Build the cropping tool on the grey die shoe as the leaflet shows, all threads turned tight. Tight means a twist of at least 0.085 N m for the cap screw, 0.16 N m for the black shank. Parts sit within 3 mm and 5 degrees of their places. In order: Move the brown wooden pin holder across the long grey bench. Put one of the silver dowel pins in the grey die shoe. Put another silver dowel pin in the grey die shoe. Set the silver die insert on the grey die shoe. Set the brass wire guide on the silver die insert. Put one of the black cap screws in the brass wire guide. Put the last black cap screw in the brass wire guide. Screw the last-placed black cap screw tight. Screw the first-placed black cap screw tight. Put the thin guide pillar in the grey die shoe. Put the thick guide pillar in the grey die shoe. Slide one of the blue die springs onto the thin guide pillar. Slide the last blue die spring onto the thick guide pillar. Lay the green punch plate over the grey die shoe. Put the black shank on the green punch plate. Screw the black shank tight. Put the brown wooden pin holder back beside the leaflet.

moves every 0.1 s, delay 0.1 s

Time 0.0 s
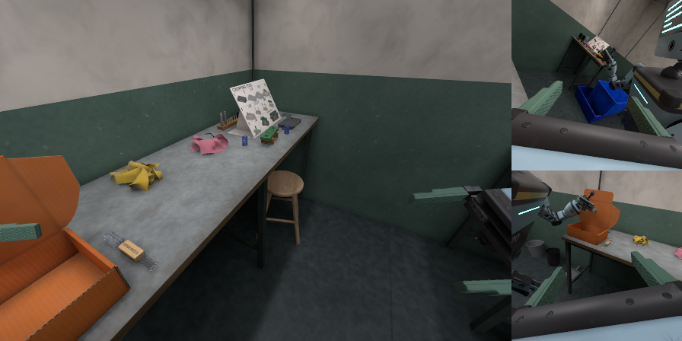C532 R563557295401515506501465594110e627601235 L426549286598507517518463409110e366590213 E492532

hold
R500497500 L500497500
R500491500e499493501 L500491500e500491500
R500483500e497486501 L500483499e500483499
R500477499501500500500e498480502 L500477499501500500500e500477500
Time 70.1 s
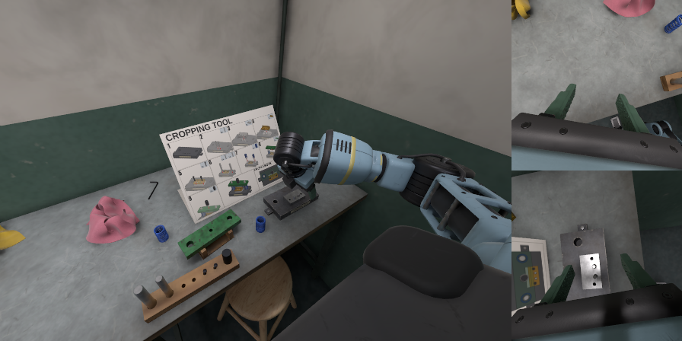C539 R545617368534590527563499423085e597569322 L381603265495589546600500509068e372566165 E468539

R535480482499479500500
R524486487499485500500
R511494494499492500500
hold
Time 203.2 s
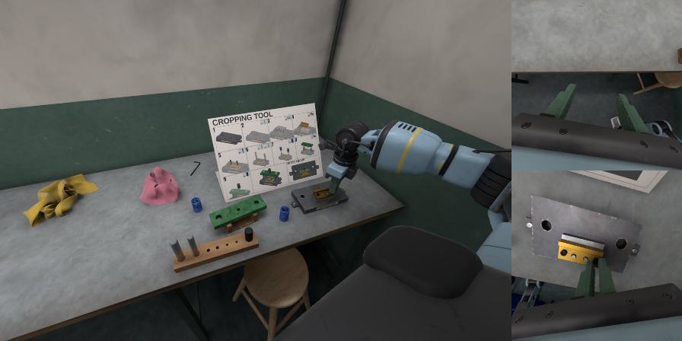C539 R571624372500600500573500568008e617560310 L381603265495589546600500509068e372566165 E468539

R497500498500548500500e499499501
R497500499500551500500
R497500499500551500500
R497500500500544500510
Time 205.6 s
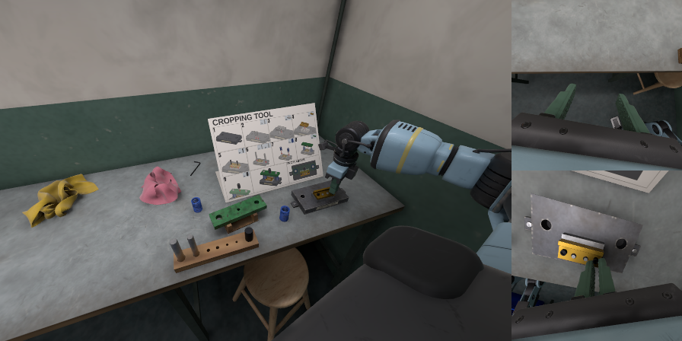C539 R572624372500600500570500571008e617560310 L381602265495589546600500509068e372565165 E468539

R497500499500547500500
R497500499500551500500
R497500500500551500500
R497500500500544500510
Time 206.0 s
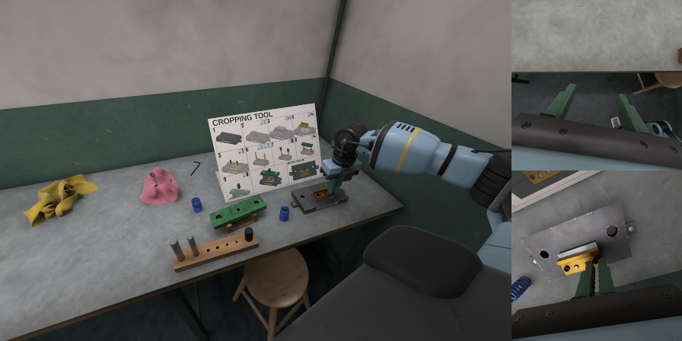C539 R570624371500600500600500501007e616561311 L381603265495589546600500509068e372566165 E468539

R499500500500509500505
R502501500500470500500
R503501500500452500500
R503500501500449500500
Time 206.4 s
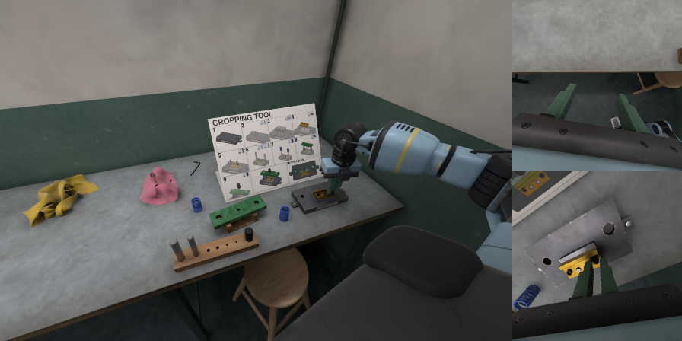C539 R570624371500600500599500515012e616561311 L381603265495589546600500509068e372566165 E468539

R503500502500449500500
R503500502500456500487
R501500500500492500500
R499500498500530500500e500496501
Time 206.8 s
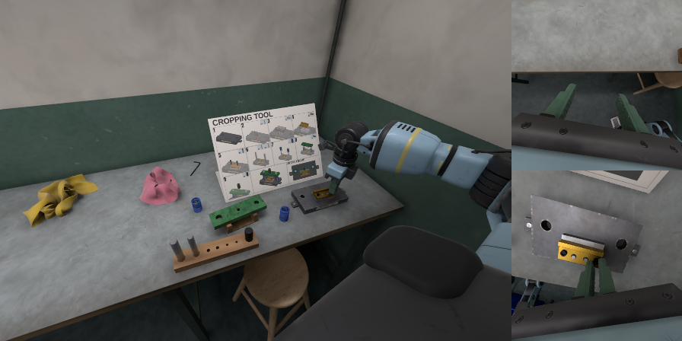C539 R571624372500600500574500568008e616561310 L381603265495589546600500509068e372566165 E468539

R498500498500547500500
R497500498500551500500
R497500499500551500500
R497500499500544500510
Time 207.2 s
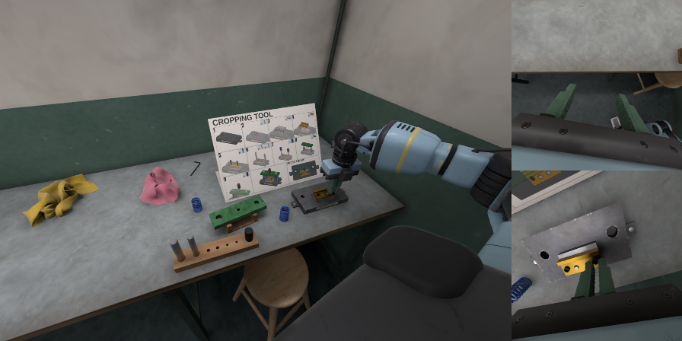C539 R570624371500600500600500501008e616560311 L381603265495589546600500509068e372566165 E468539

R499500499500509500505
R502500500500470500500
R503500501500452500500
R503500501500449500500
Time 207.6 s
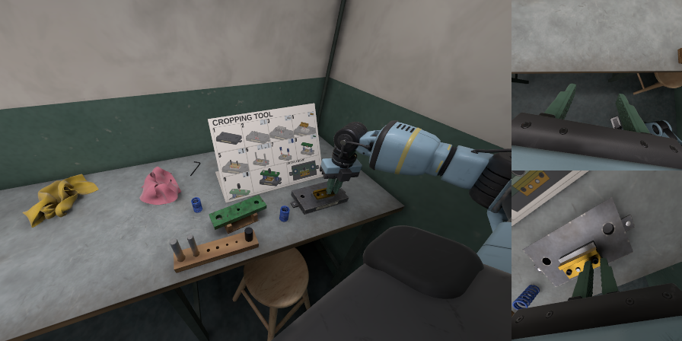C539 R571624371500600500597500524013e616560311 L381603265495589546600500509068e372566165 E468539

R503499502500449500500
R502499502500456500487
R500500500500491500500
R498500499500529500500
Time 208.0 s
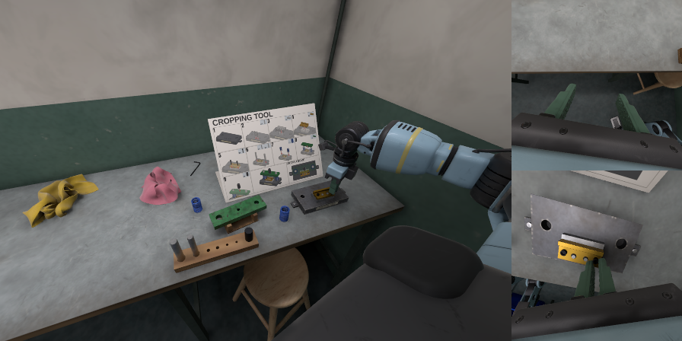C539 R572624372500600500573500568008e617560310 L381603265495589546600500509068e372566165 E468539

R497500498500548500500
R497500499500551500500
R497500500500551500500e499499501
R497500500500544500510
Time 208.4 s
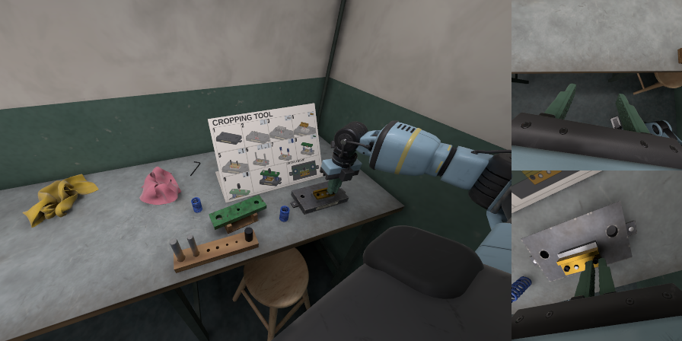C539 R570624371500600500600500501008e616561311 L381603265495589546600500509068e372566165 E468539

R499500500500509500504
R502500500500470500500
R503500501500452500500
R503500501500449500500
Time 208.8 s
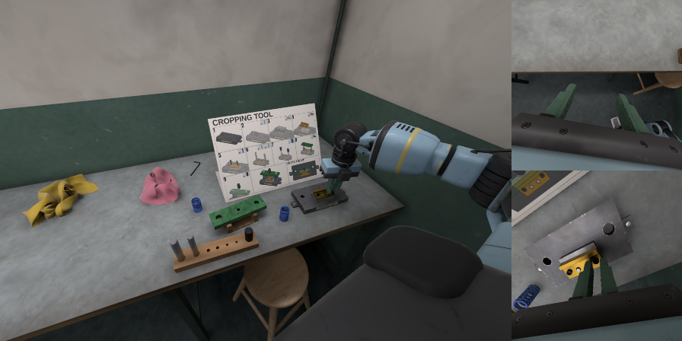C539 R571624371500600500599500515012e616560311 L381603265495589546600500509068e372566165 E468539

R503500501500449500500
R503500502500456500487
R500500500500492500500
R498500499500530500500
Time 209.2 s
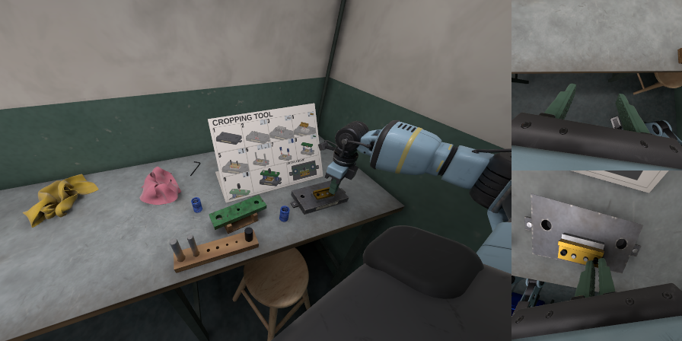C539 R572624372500600500570500571008e616560311 L381603265495589546600500509068e372566165 E468539

R497500498500547500500
R497500499500551500500e499499501
R497500499500551500500
R497500500500547500500
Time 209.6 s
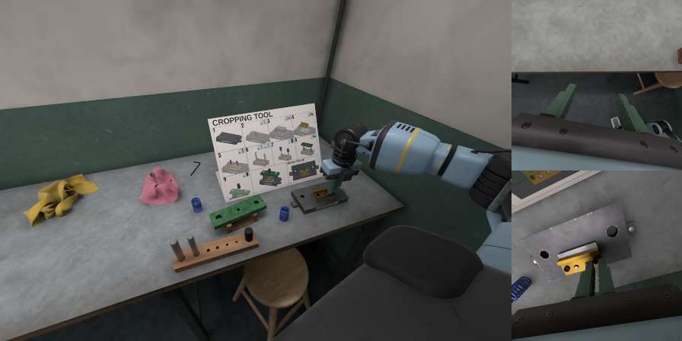C539 R570624371500600500599500510007e616561311 L381603265495589546600500509068e372566165 E468539

R498500500500530500500
hold
hold
R500500500500500500500
